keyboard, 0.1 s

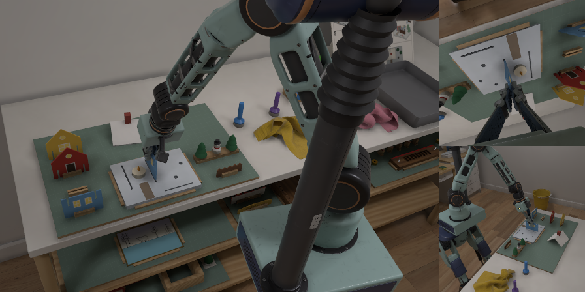R -118 794 856, -22 90 37, -91 -4 -42, 2. Base. Camera 884, 6 66 75, 100 -8 0

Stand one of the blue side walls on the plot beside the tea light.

> f3 w1 x2
